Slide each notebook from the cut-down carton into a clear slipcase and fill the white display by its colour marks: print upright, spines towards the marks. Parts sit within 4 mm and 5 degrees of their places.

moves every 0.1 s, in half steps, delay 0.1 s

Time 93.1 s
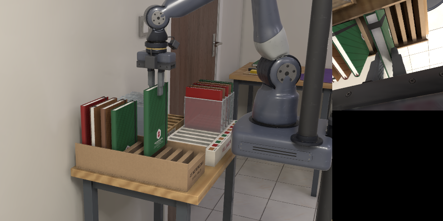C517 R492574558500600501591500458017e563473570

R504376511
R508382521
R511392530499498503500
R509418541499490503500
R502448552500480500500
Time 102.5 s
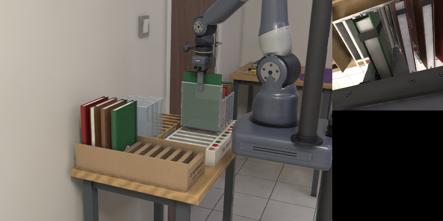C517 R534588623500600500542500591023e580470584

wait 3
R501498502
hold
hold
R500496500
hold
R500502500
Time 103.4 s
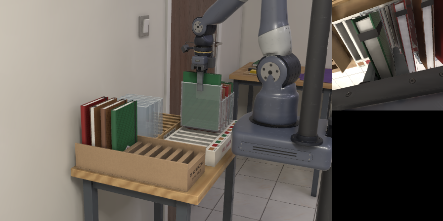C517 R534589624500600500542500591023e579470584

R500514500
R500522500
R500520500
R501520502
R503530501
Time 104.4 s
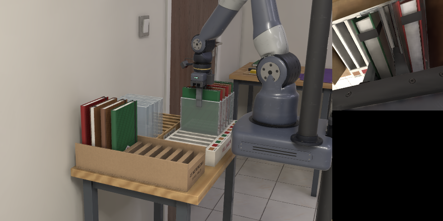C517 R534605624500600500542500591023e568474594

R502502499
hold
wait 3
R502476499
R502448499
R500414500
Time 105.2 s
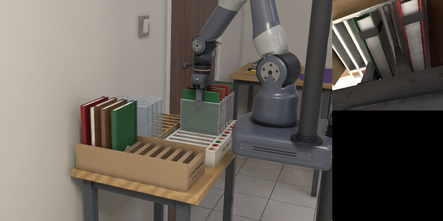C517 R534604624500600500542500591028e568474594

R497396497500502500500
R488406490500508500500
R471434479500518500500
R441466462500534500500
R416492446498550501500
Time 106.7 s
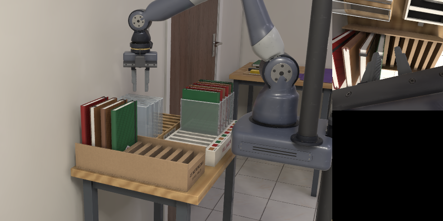C517 R476582586500600501600500495028e548479578

R424506449501548502500
R446504464499534503500
R473500484499518503500
hold
hold
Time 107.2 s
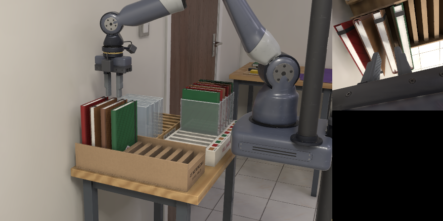C517 R457584575500600501591500458028e534488574

hold
hold
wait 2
R503498503
hold
hold
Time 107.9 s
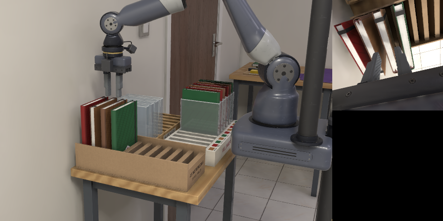C517 R458583575500600501591501458028e535488574

hold
R503514501
R505534502
R505548502
R503550501
R503540501
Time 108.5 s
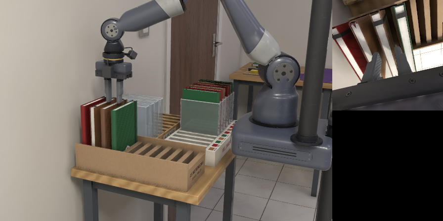C517 R458590575500600501591501458028e533490574

R503526501500500500484
hold
R503502501
R503498501
R503496501
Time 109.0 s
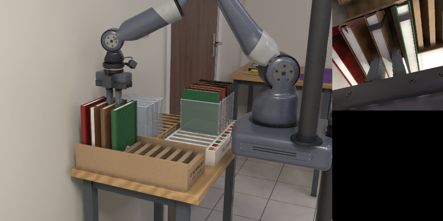C517 R458596575500600501591500458017e530492574

R503480501500500500495
R503460501
R503434501
R502414499
R500390500
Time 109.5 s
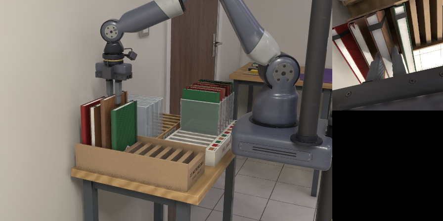C517 R458587575500600501591500458017e533490574

R503382501
R504378505
R506376511
R510380520
R513388529499498503500
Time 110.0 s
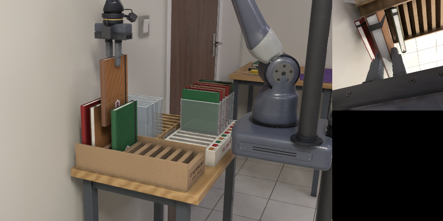C517 R459555576500600501591500458017e542483574

R515412535499492503500
R517440541500482500500
R520470554500464500500
R523488568500448500500
R529496577500440500500
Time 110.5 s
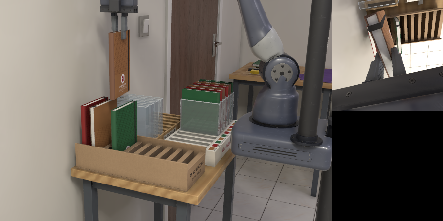C517 R463538588500600500597500477017e547480578

R530498581500436500500
R530498581500434500500
R528498581503434501500
R528498581503434501500
R528498581500434500500
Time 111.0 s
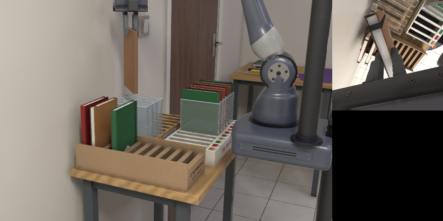C517 R470538609499600501593500536017e552478585

R527502579500436500500
R527508578500438500500
R528522575502442499500
R526534569502448499500
R523534556500458500500
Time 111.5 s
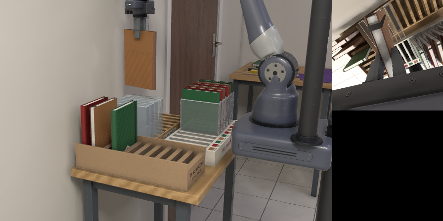C517 R477542631500600500559500581017e553479592

R517528541500470500500
R510516522500484500500
R505504507500494500500
hold
hold
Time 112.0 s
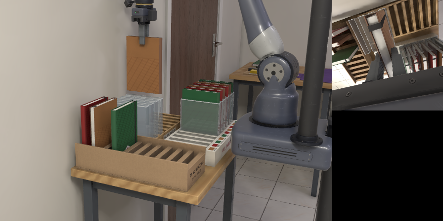C517 R480548638500600500542500591017e553480596

hold
hold
R501496497
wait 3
R503508501
R503520501
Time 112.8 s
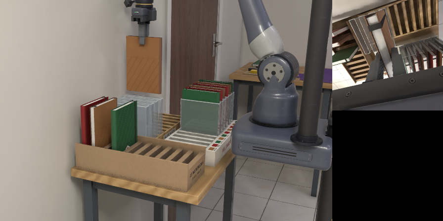C517 R480548638500600500542500591017e553480596

R503522501
R502520499
R502534499
R502552499
R502570499
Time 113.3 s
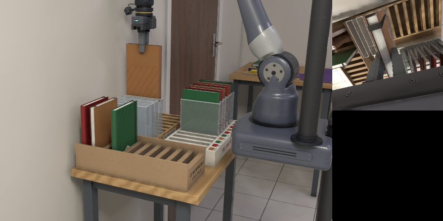C517 R480557638500600500542500591017e552480596

R502578499
R502584499
R504586499
R504586499
R502580499
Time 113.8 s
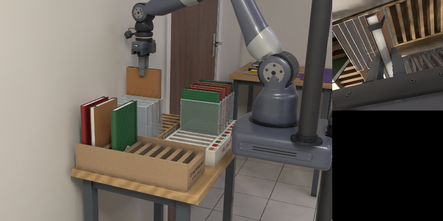C517 R480580638500600500542500591017e547484599

R502568499
R503550501
R504528500
R502516499500500500514
R502504499
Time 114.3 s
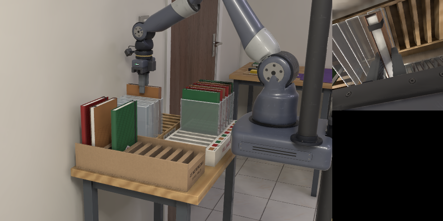C517 R480595638500600500542500591017e541489602

hold
hold
hold
hold
hold
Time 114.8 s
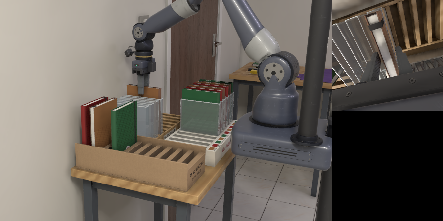C517 R480596638500600500542500591031e541489603

hold
hold
hold
hold
R502512499
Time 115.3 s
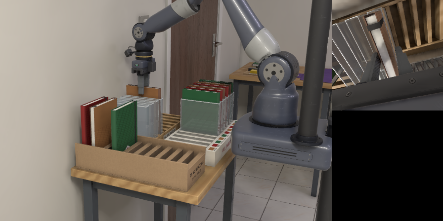C517 R480596638500600500542500591031e541489603

R504526499
R504536499
R503536501
R503530501
R502520499500500500490
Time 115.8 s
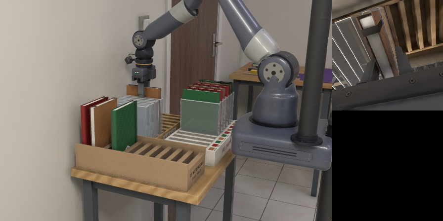C517 R480604638500600500542500591031e538492604

R502510499
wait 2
R502498499
R502482499500500500497
R502462499
R503430501
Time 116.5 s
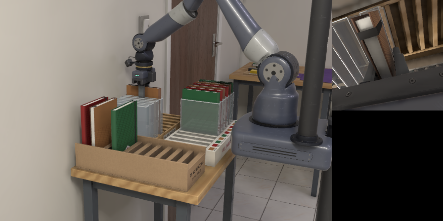C517 R480605637500600500542500591023e537493604

R509410497
R531424486
R557452475
R585478464
R607492456
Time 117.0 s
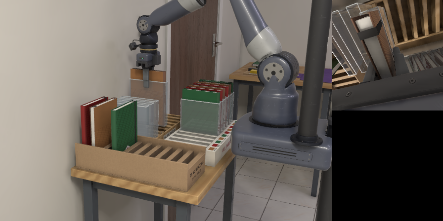C517 R486588635500600500542500591023e548483599

R616500451
R619500447500500500500
R619500447
R614500451
R590500462
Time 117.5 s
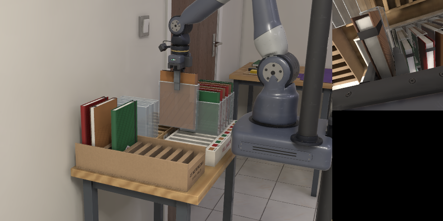C517 R516588621499600500542500591023e570472588

R564498472
R529498487
R507498497
hold
R501496502
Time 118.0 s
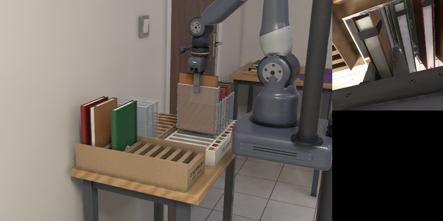C517 R530588615500600500542500591023e580470582

R501498502
R499508503
R499520503
R501522502
R501518502
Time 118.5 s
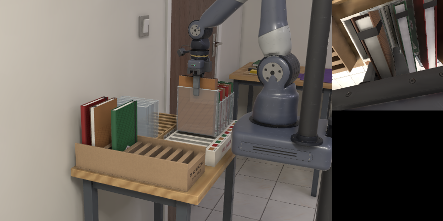C517 R530592615500600500542500591023e578470583

R502524499
R502536499
R502544499
R502542499
R502530499
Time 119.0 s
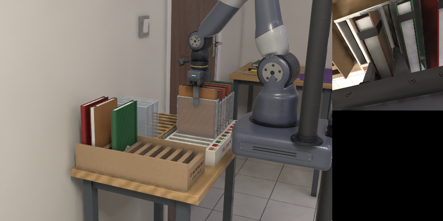C517 R530602615500600500542500591023e571472588

R502516499500500500505
R502506499
hold
hold
R500500500
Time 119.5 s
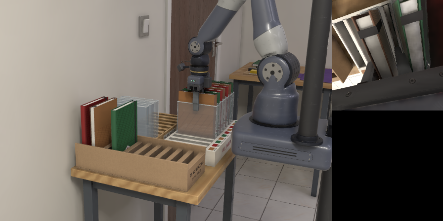C517 R530605615500600500542500591028e566474591

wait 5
R501500502
hold
hold
hold
R502478499
R500452500
R500422500
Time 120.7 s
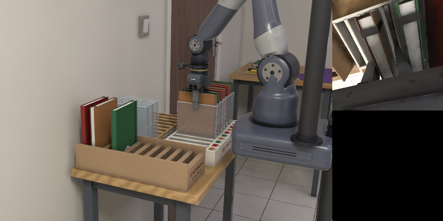C517 R530602615500600500542500591028e568473590

R499402498
R492408490500508500500
R479430482500516500500
R455462470500532500500
R434486454500548500500
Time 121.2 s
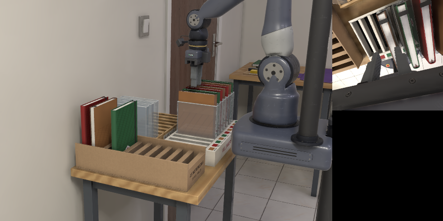C517 R527581612499600501550500587028e584469579

R420500444497558499500
R414504440498560501500
R411506437498564501500
R411506437498564501500
R411506439498564501500
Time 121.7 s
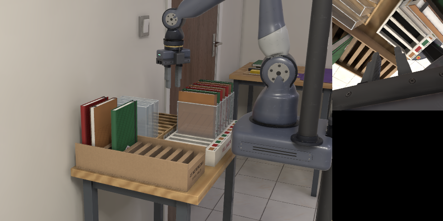C517 R504581597500600501588499548028e572471580

R413506438501564502500
R412506437501564502500
R411506437499564503500
R411506439498564501500
R419506443498560501500
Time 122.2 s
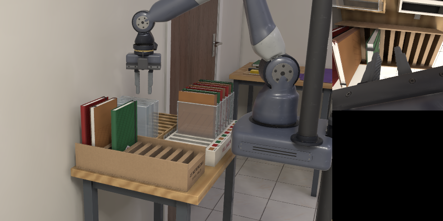C517 R480583580500600501600500490028e553477576

R436504453499550503500
R457502469499534503500
R477500485499518503500
hold
R503498501500500500500
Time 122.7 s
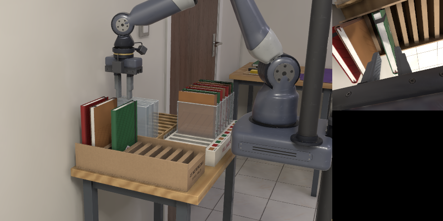C517 R466584571500600500591500458028e541484572

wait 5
R503498503
hold
hold
R503498501
hold
R503506501
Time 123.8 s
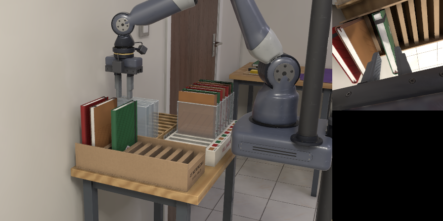C517 R467584571500600501591500458028e541484573

R502524499
R502542499
R503550501
R501546502
R503534501
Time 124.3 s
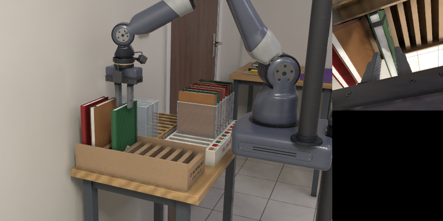C517 R467593571500600501591500458028e538486572

R503516501501500502484
R503504501
hold
hold
hold
R501498502500500500495
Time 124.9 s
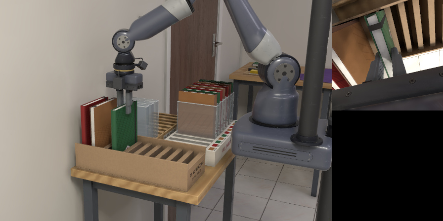C517 R467596571500600501591501458017e535488572

R501490502
R503472501
R502446499
R502424499
R503402501
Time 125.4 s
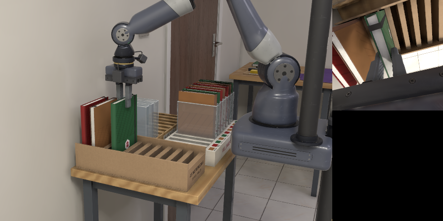C517 R466589571500600501591500458017e538486572

R503384501
R503378503
R505376507
R507376514
R513382523
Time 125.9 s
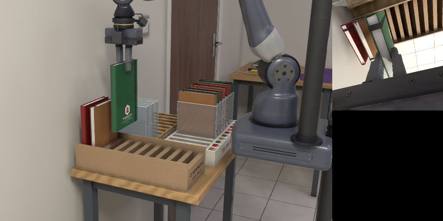C517 R467558572500600501591500458017e549479573

R514398531499496503500
R511426536499488503500
R510460543500472500500
R508482557502454499500
R508496567500444500500
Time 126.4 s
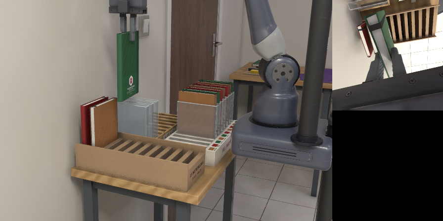C517 R470538581500600501596500473017e555476576

R510498573500438500500
R510498573500436500500
R510498573500434500500
R510498573500434500500
R510496573502436499500
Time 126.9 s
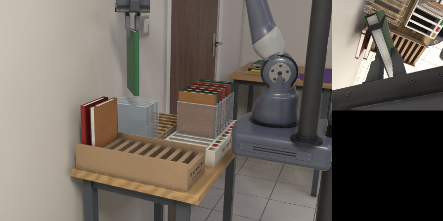C517 R472539601500600500595500531017e555476582

R510500573502436499500
R509506571500438500500
R511516569500440500500
R511528564500446500500
R510534556500454500500
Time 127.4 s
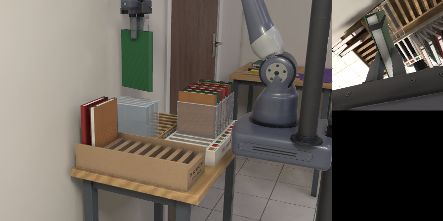C517 R474542620500600500562500578017e553478588

R509532546500464500500
R507522531500474500500
hold
R503498501
hold
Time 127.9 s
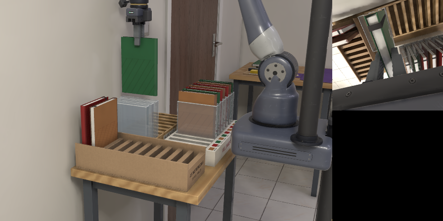C517 R476548629500600500542500591017e552479593

hold
hold
hold
R503496497
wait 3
R501508502
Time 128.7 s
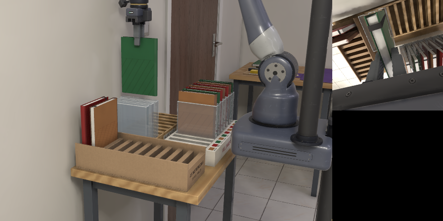C517 R476548628500600500542500591017e552479592

R499520503
R499524503
R503522501
R504532500
R502550499
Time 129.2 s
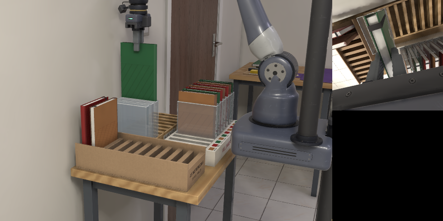C517 R475554629500600500542500591017e551480593

R502570499
R504582499
R504586499
R504588499
R504584499
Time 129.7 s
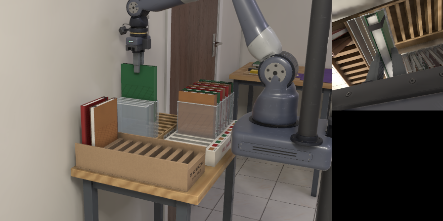C517 R475576629500600500542500591017e547483595

R504582499
R503566501
R503550501
R502528499
R502514499501500502514
